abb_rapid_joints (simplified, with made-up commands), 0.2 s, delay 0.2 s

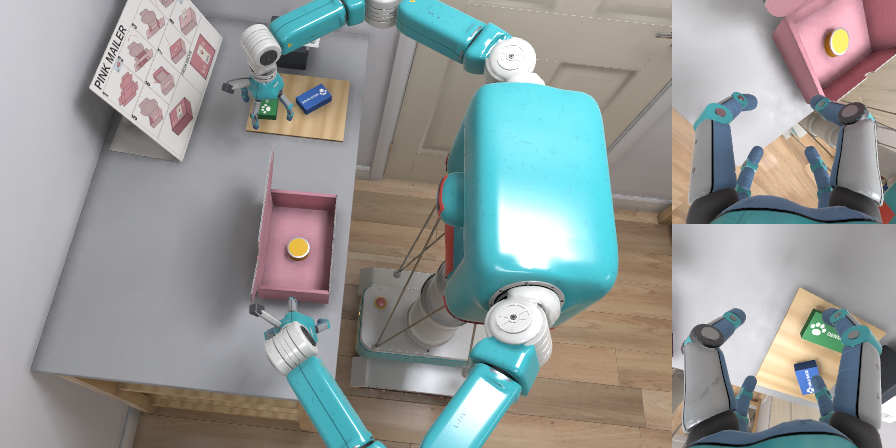R joints 78 51 -74 72 -89 85 -34, 561 -291 967, -1 0 -100, -34 -94 0, 105, tips 0 -60 123, 60 0 124, 0 59 124, -59 0 123. L joints 65 77 -66 114 -75 64 -27, 416 252 989, 1 -40 -92, 29 -88 39, 77, tips 0 45 124, 46 0 124, 0 -45 123, -46 0 123. Torso joints 483. Base. Camera 365 531 2115, 0 -42 -91, -99 -10 5
T_ROB_R: MoveAbsJ [77.6,51.1,-73.8,71.9,-88.9,84.8,-34.1], v10, fine, tool0;
T_ROB_R: g_MoveTo 104.8;
T_ROB_R: Set_thumb [0.0,-59.5,123.3];
T_ROB_R: Set_index [59.6,0.0,123.8];
T_ROB_R: Set_middle [0.0,58.6,123.6];
T_ROB_R: Set_ring [-58.8,0.0,123.5];
T_ROB_L: MoveAbsJ [64.8,76.7,-66.0,113.9,-74.9,64.3,-26.5], v10, fine, tool0;
T_ROB_L: g_MoveTo 77.4;
T_ROB_L: Set_thumb [0.0,45.3,123.7];
T_ROB_L: Set_index [45.7,0.0,123.7];
T_ROB_L: Set_middle [0.0,-45.5,123.4];
T_ROB_L: Set_ring [-45.5,0.0,123.3];
Set_torso [483.4];
Set_base [0.0,0.0,0.0];

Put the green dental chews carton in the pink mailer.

T_ROB_R: MoveAbsJ [73.0,54.0,-73.8,60.7,-89.1,81.1,-27.7], v300, fine, tool0;
T_ROB_R: g_MoveTo 105.4;
T_ROB_R: Set_thumb [0.0,-59.2,123.3];
T_ROB_R: Set_index [60.1,0.0,123.8];
T_ROB_R: Set_middle [0.0,59.0,123.6];
T_ROB_R: Set_ring [-58.7,0.0,123.4];
T_ROB_L: MoveAbsJ [64.8,76.6,-66.0,113.8,-74.9,64.3,-26.6], v10, fine, tool0;
T_ROB_L: g_MoveTo 77.8;
T_ROB_L: Set_thumb [0.0,45.5,123.7];
T_ROB_L: Set_index [46.1,0.0,123.7];
T_ROB_L: Set_middle [0.0,-45.8,123.4];
T_ROB_L: Set_ring [-45.9,0.0,123.3];
